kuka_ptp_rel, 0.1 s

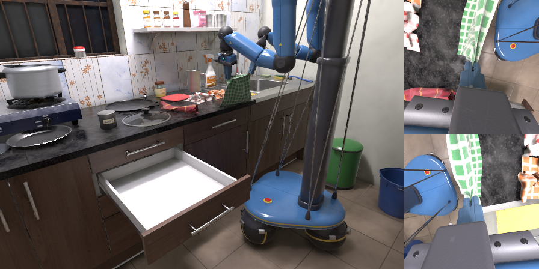R joints -33 -16 135 5 -101 -47, 322 -36 988, 21 23 -95, 97 -16 17, 2. L joints 4 -13 133 18 -113 -96, 355 167 989, 12 -29 -95, -97 16 -17, 2. Torso joints 774. Base. Camera -372 1287 1182, 59 -72 -37, -78 -63 -4

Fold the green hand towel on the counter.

R: PTP_REL {A1 -2.82, A2 0.20, A3 0.87, A4 -2.65, A5 0.90, A6 1.63}
R: GRIP(1.0)
L: PTP_REL {A1 2.69, A2 -0.49, A3 1.29, A4 1.62, A5 0.90, A6 -2.17}
L: GRIP(0.2)
